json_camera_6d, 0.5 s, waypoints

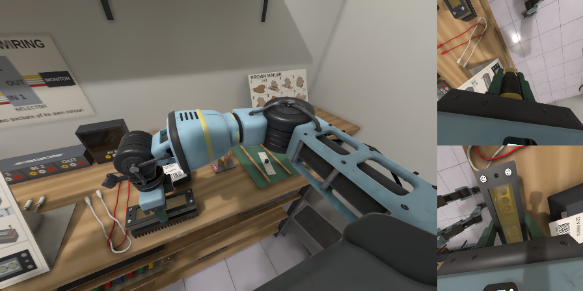R -161 178 420, 0 78 62, -35 -59 73, 56. L -381 153 148, 0 77 64, -24 62 -75, 29. Base. Head -21 39. Camera 472, 0 -77 -63
{"right": {"position": [-0.161, 0.178, 0.420], "rotation": [-0.938, 0.215, -0.273, -0.347, -0.587, 0.731], "gripper": 0.056}, "left": {"position": [-0.381, 0.153, 0.148], "rotation": [0.970, 0.153, -0.187, -0.241, 0.620, -0.747], "gripper": 0.029}, "base": [0.000, 0.000, 0.000], "head": [-0.368, 0.684]}

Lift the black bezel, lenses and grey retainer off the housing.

{"right": {"position": [-0.161, 0.164, 0.408], "rotation": [-0.938, 0.215, -0.273, -0.348, -0.588, 0.730], "gripper": 0.046}, "left": {"position": [-0.381, 0.153, 0.148], "rotation": [0.970, 0.153, -0.187, -0.241, 0.620, -0.747], "gripper": 0.000}, "base": [0.000, 0.000, 0.000], "head": [-0.369, 0.684]}
